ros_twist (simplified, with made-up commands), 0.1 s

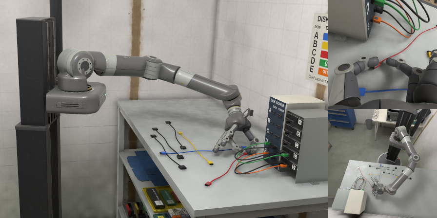R 772 -54 18, 18 -70 -69, -90 -40 17, 17, tips 0 -21 158, 30 124 157, 0 19 160, -30 125 157. Base. Camera 432 -1663 613, 0 97 -26, 100 2 5

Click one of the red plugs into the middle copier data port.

twist: {linear: {x: -0.076, y: 0.047, z: -0.003}, angular: {x: 0.03, y: -0.01, z: 0.08}}
gripper: {position: 0.017}
thumb: {thumb_x: 0.000, thumb_y: 0.000, thumb_z: 0.000}
index: {index_x: 0.000, index_y: 0.000, index_z: 0.000}
middle: {middle_x: 0.000, middle_y: 0.000, middle_z: 0.000}
ring: {ring_x: 0.000, ring_y: 0.000, ring_z: 0.000}
cmd_vel: {linear: {x: 0.000, y: 0.000}, angular: {z: 0.00}}
